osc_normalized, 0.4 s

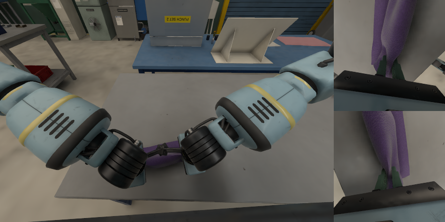R 373 -77 38, 30 4 -95, 94 14 30, 14. L 354 83 36, 30 4 -95, -94 -13 -30, 15. Base. Head -3 48. Camera 204 -4 476, 67 -3 -74, -5 -100 0

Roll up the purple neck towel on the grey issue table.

[0.015, -0.003, 0.062, -0.044, 0.279, 0.003, 0.87, 0.018, -0.002, 0.067, -0.038, 0.280, -0.006, 0.86, 0.000, 0.000, 0.000, 0.000, 0.000]
